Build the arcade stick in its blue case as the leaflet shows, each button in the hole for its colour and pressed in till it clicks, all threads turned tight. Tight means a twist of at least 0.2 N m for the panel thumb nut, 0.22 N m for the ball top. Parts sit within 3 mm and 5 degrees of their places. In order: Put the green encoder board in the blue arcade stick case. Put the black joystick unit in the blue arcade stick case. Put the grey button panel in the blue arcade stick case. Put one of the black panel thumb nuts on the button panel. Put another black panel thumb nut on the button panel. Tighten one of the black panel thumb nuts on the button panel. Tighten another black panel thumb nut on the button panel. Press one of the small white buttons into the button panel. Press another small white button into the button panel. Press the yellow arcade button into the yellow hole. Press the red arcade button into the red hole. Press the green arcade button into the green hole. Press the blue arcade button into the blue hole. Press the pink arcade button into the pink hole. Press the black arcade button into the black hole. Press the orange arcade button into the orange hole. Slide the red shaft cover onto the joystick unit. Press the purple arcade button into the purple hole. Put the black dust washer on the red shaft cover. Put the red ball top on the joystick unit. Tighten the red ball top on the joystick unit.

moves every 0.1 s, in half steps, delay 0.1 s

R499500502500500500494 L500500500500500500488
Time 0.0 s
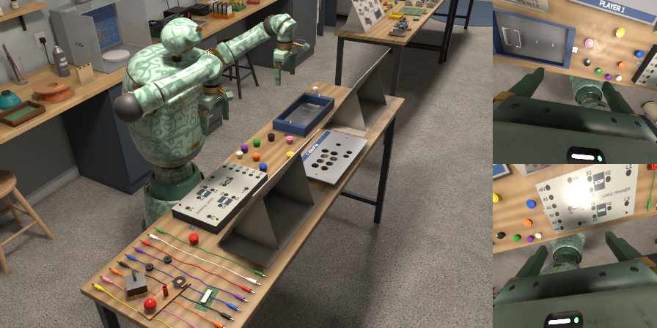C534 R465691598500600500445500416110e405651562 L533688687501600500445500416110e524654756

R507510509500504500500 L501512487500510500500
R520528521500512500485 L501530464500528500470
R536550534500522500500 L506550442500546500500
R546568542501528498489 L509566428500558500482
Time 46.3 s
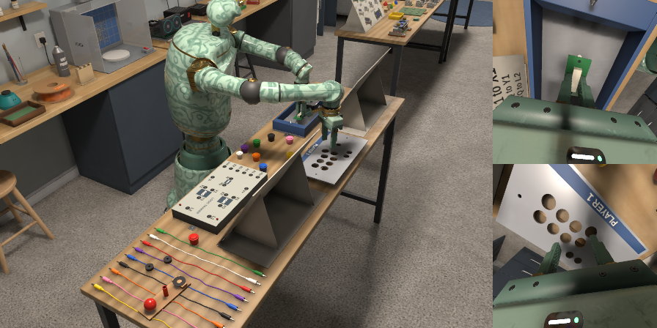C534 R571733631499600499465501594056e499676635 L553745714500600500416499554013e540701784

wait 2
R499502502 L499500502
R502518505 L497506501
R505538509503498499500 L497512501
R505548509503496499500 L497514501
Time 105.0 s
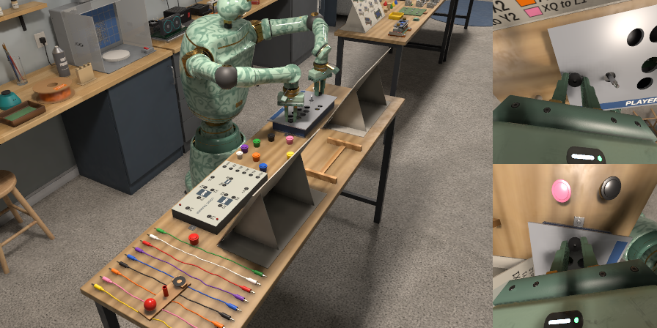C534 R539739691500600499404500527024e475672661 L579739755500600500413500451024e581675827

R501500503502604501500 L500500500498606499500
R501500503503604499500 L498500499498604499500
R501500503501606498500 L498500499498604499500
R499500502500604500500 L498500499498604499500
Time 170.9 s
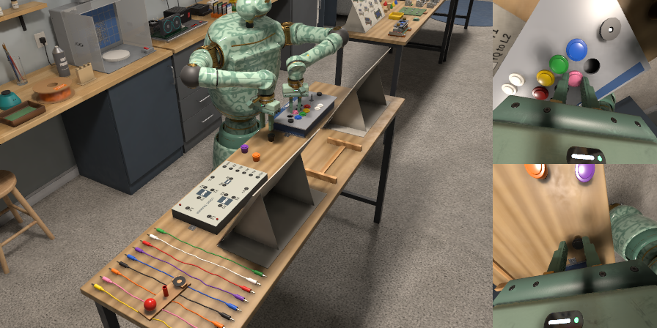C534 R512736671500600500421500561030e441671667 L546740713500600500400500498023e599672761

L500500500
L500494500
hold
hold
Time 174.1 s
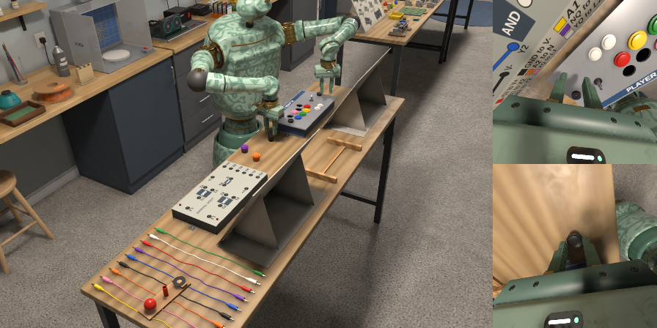C534 R516746677500600500421500561030e446677666 L585730738500600500400500498030e620669801

R499512502
R500506500
hold
hold
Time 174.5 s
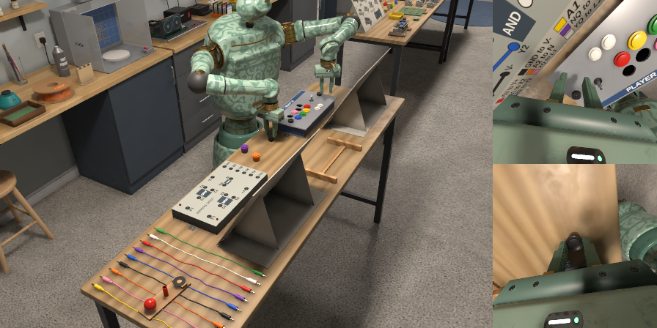C534 R516748677500600500421500561030e447678666 L585730738500600500400500498030e620669801

R498500499 L500500500
R497496501
R499496502
hold
R500498500500500500470
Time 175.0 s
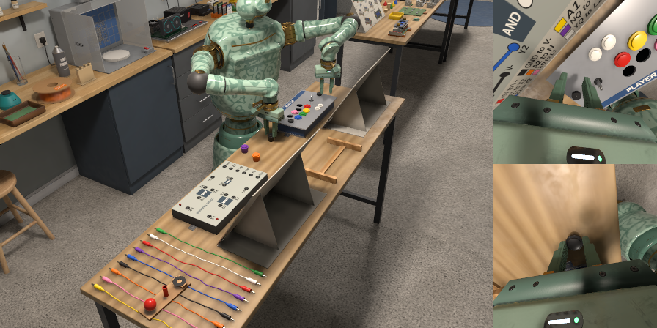C534 R516748677500600500421500561030e447678666 L585730738500600500400500498030e620669801

hold
hold
hold
R499496502
R501474503
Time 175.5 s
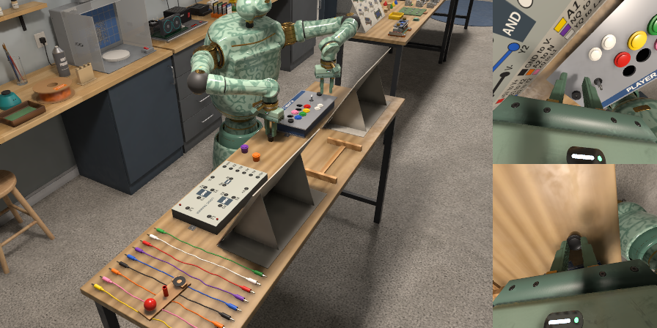C534 R516747677500600500421500561023e447678666 L585730738500600500400500498030e620669801

R506450507
R517432522
R529428540
R544438556
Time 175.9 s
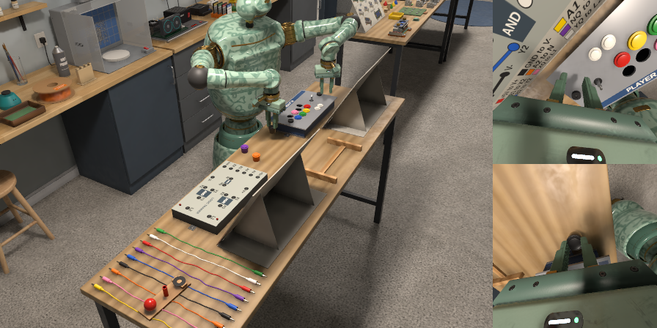C534 R518736680500600500421500561023e448673667 L585730738500600500400500498030e620669801

R553454566
R557468572
R559480573
R554492569
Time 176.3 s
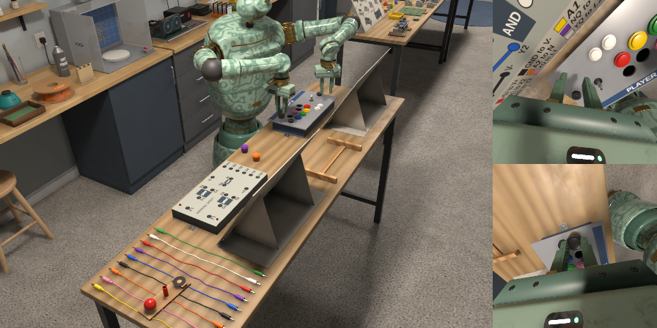C534 R530727694499600499421500561023e461667669 L585730738500600500400500498030e620669801

R545504561
R531520540
R517532522
R505524509
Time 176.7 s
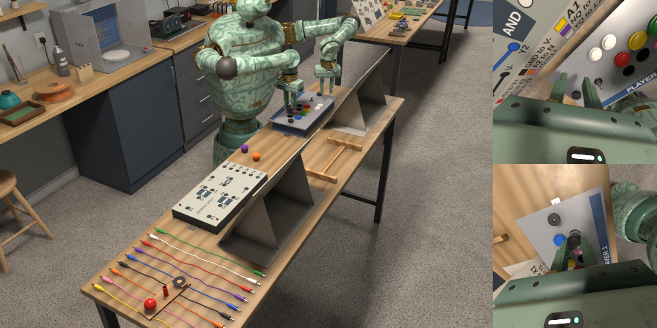C534 R539730705499600499421500561023e475668673 L585730738500600500400500498030e620669801

hold
hold
hold
hold
R498506499
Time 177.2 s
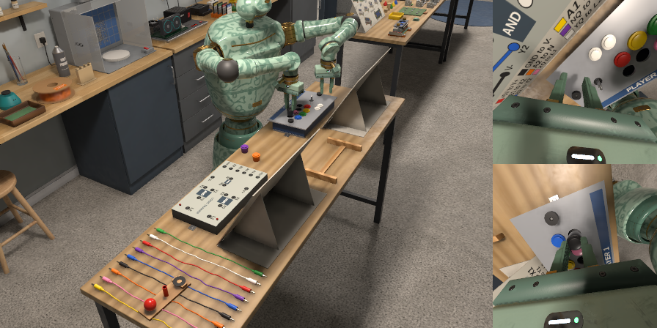C534 R539732705500600500421500561023e476670673 L585730738500600500400500498030e620669801

R498514499
R498520499
R500524500
R499524502
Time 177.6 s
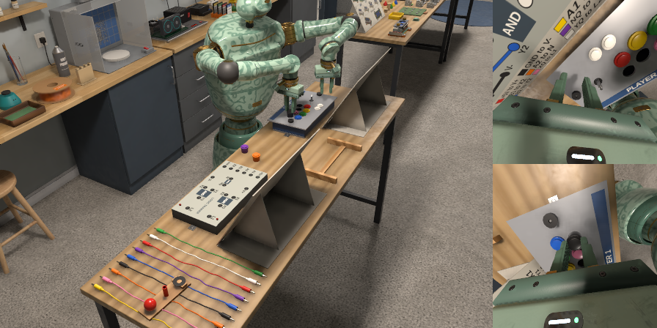C534 R539735705500600500421500561023e476671672 L585730738500600500400500498030e620669801

R499520502
R497518501
R498514499
R497510501
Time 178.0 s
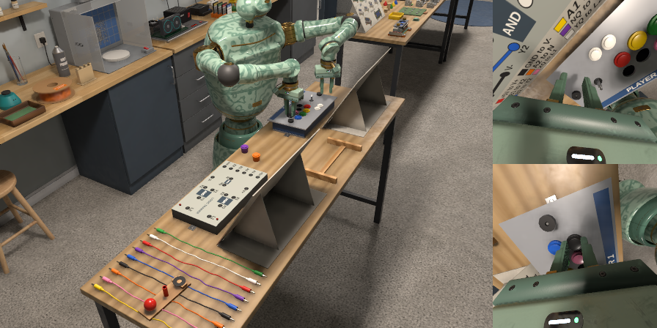C534 R539739705500600500421500561023e476674672 L585730738500600500400500498030e620669801

hold
R499502502
R499496502502500501500
R499494502
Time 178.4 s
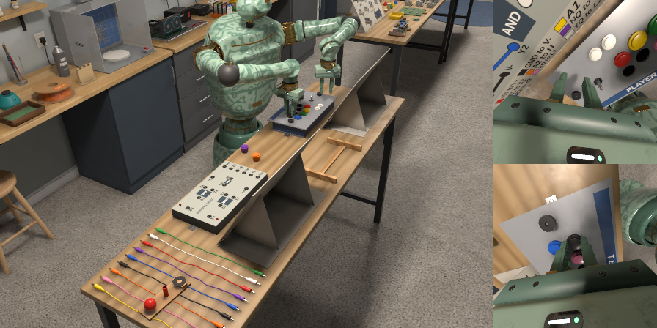C534 R539739705500600500421500561023e476674672 L585730738500600500400500498030e620670801

hold
hold
R499498502
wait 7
R499498502500500500510
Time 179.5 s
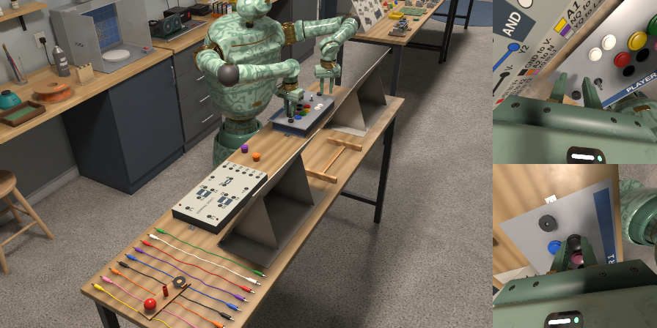C534 R539739705500600500421500561023e476674672 L585730738500600500400500498030e620669801

R499498502500500500507
hold
hold
R497496497
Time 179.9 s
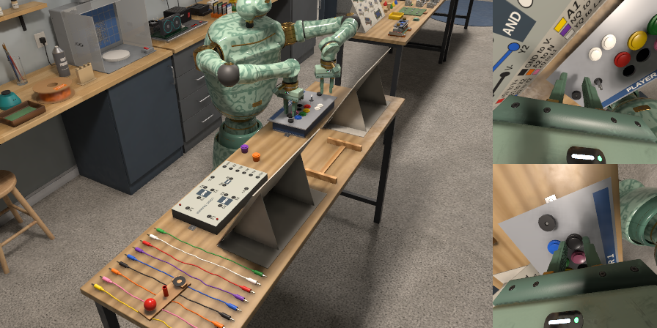C534 R539739705500600500421500561030e476674672 L585730738500600500400500498030e620669801

R488478482
R472462463
R449468432
R431482408
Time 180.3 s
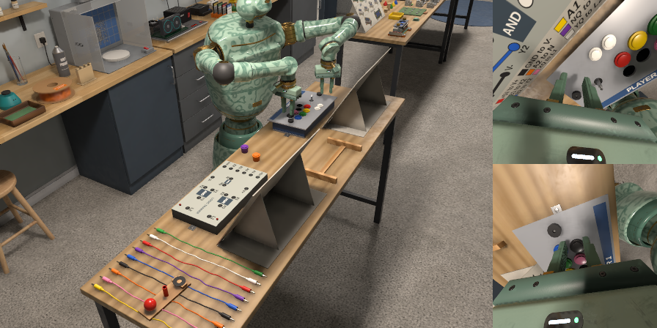C534 R535734700500600500421500561030e472671671 L585730738500600500400500498030e620669801

R423492396
R424496394
R422500393
R420500393
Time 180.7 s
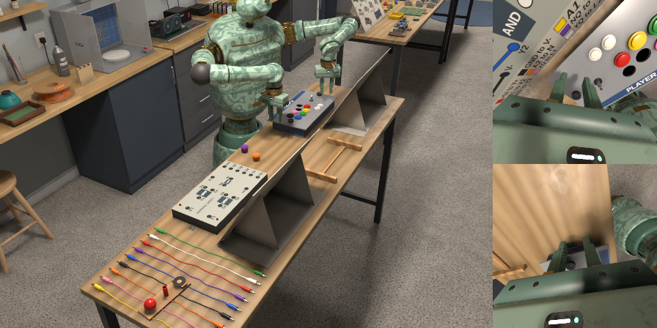C534 R519733678501600501421500561030e451670667 L585730738500600500400500498030e620669801

R421498391
R422498393
R422498393497500503500
R422500393
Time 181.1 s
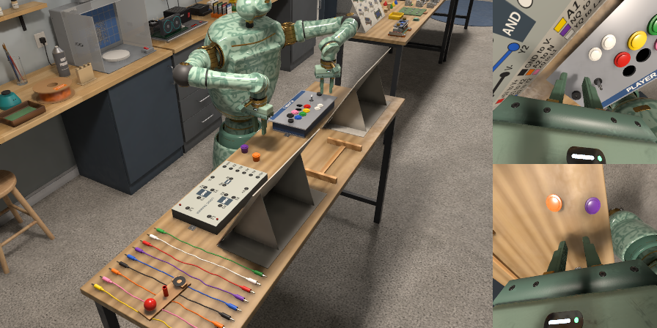C534 R502732655501600501421500561030e433670668 L585730738500600500400500498030e620669801

R423500392
R421500391
R420498393
R419498395497502501500
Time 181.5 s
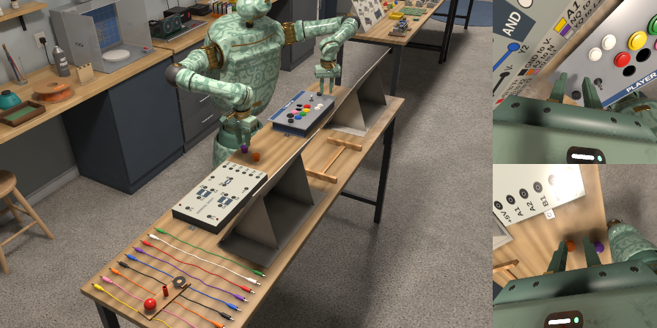C534 R486733632500600501421500561030e425671670 L585730738500600500400500498030e620669801

R424500399
R433504409
R449508428
R465510452
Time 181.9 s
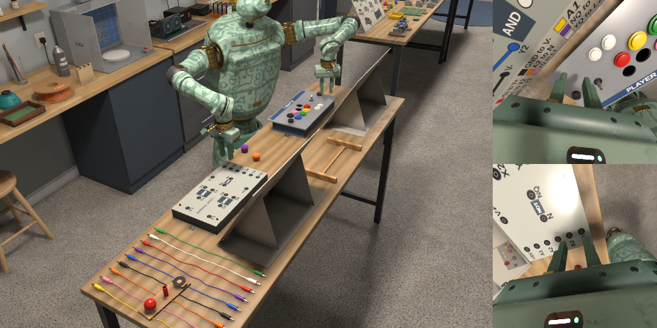C534 R470733612501600501421500562030e426673669 L585730738500600500400500498030e620669801

R484506476
hold
hold
hold
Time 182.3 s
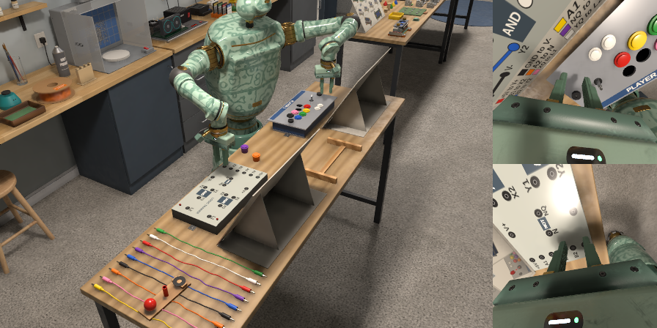C534 R467735608501600501421500562030e429674669 L585730738500600500400500498030e620669801

hold
hold
R502500501
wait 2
R499498502
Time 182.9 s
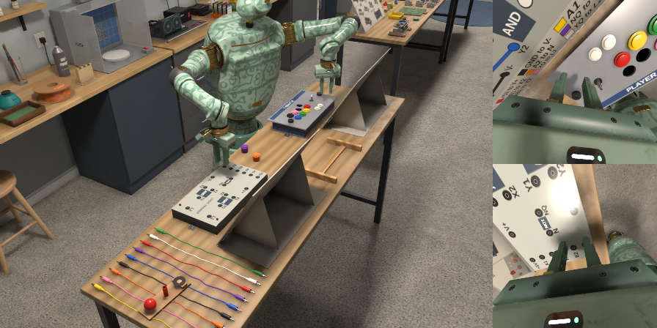C534 R468735608500600500421500562030e429674668 L585730738500600500400500498030e620669801

hold
B500499500
B502492502
B505481506
B509468510
B512457513
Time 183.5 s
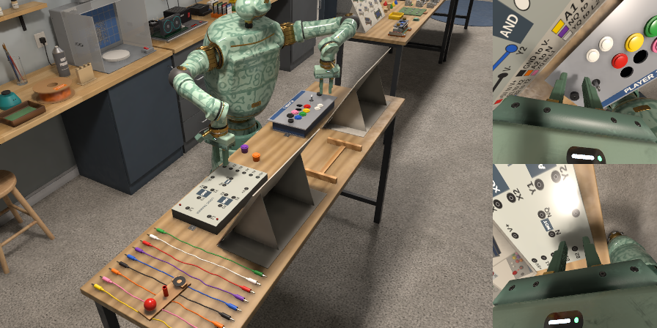C534 R467734605500600500421500561030e428674665 L583730736500600500400500497030e618669799

B514449515
B516443517
B517440518
B516440518
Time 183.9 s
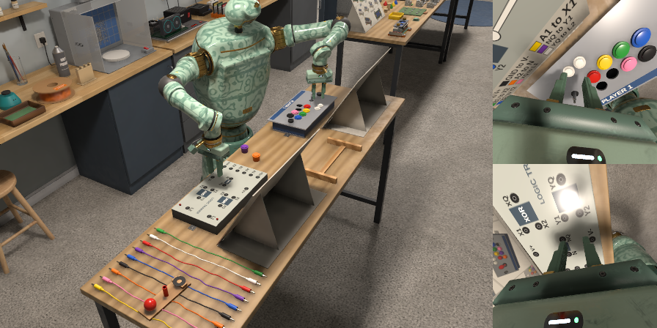C534 R462734587500600500418500558030e420674645 L572730723500600500400500492030e604669788

B515443517
B514450515
B512459512
B508469509
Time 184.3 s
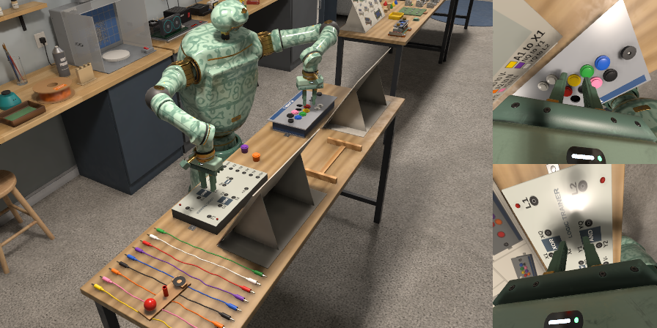C534 R457735566500600500416500554030e413674623 L560730708500600500401500488030e590669774

B504482505
B502492502
B502489503
B503478507
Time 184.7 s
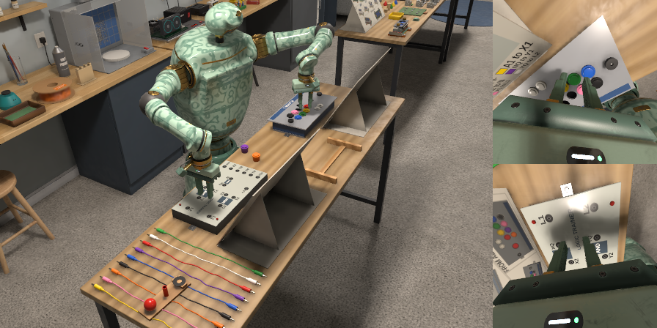C534 R456735559500600500415500552030e411674615 L556730702500600500401500486030e584669769

B505466510
B506455512
B507448515
B509442517
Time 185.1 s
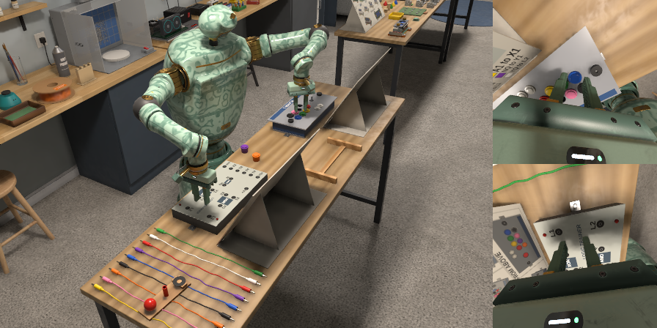C534 R452735548500600500413500550030e406674603 L549730694500600500401500483030e575669762

B509440517
B509440517
B508443516
B507449515
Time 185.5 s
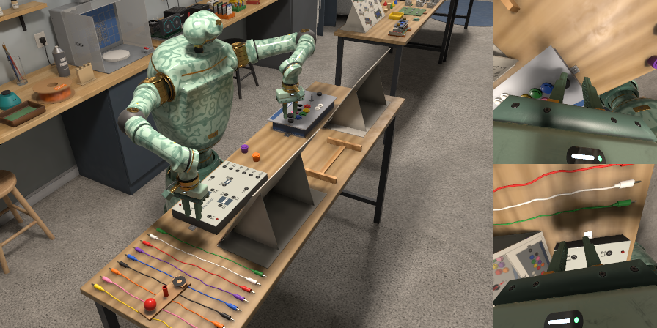C534 R447735529500600500411500545030e398674581 L536730679500600500402500478030e559669748

B506458512
B505470508
B503482505
B501491503
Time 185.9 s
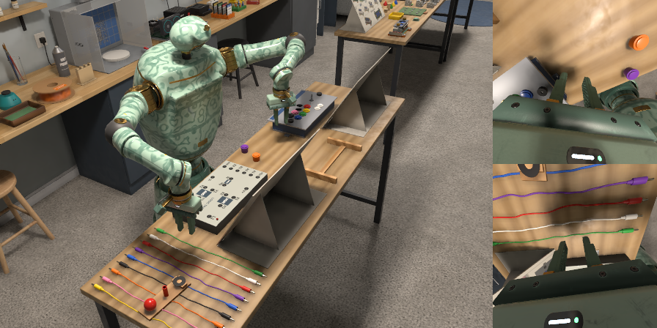C534 R444735514500600501409500542030e393674565 L527730668500600500403500475030e547669738

B500491503
B500482505
B501471508
B501461511
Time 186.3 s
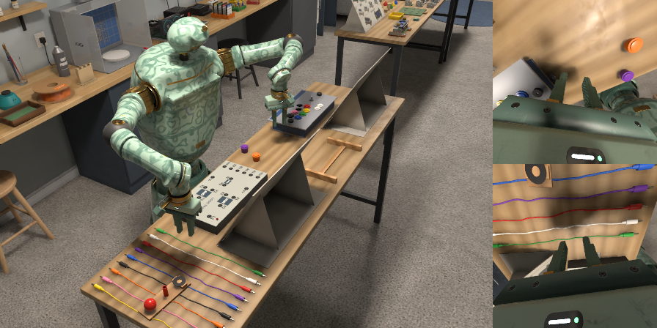C534 R443734511500600500409500541030e391674560 L525730666500600500404500473030e543669735

B501452513
B501448515
B502444516
B502442517
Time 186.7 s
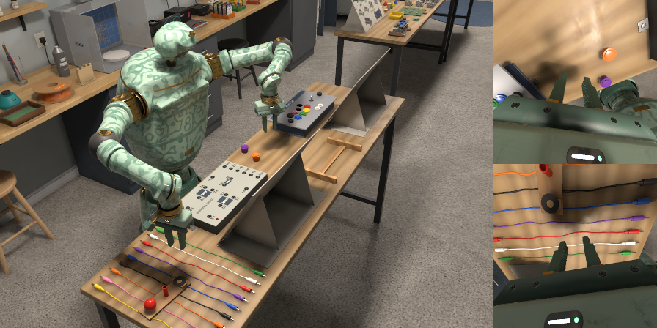C534 R438735497500600500407500537030e384674544 L514730654500600500405500470030e530669725

B501444516
B501449514
B501454513
B501463511
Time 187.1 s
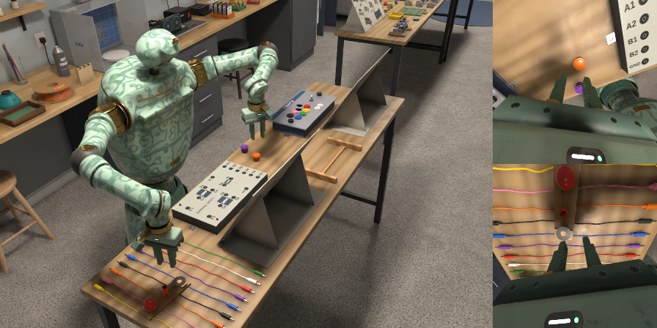C534 R433735479500600500406500533030e377674524 L501730640500600500406500465030e514669711

B501473508
B500484504
hold
hold
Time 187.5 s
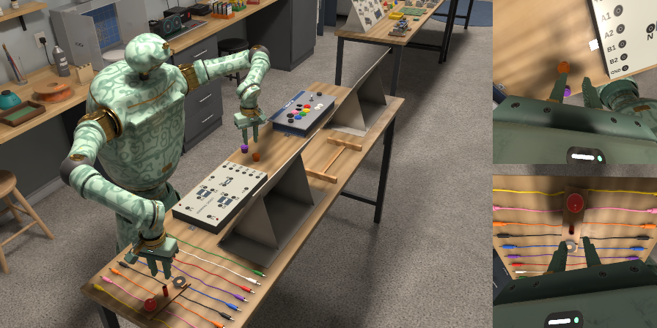C534 R431735470500600501405500531030e374674514 L495730633500600500407500463030e507669705

hold
hold
hold
hold
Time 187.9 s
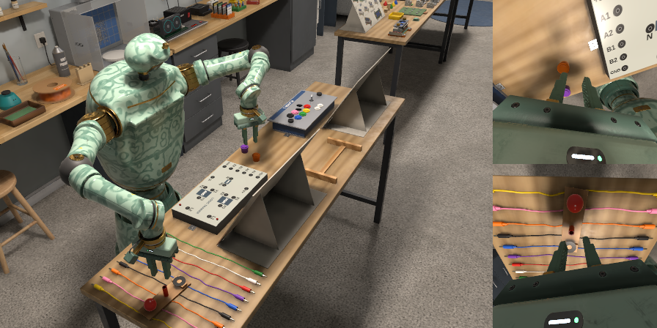C534 R431735470500600500405500531030e374674514 L495730633500600500407500463030e506669704

hold
R494498487500526500500 L515520510
R491502475500550500500 L531542519
R493512475500550500500 L535552520
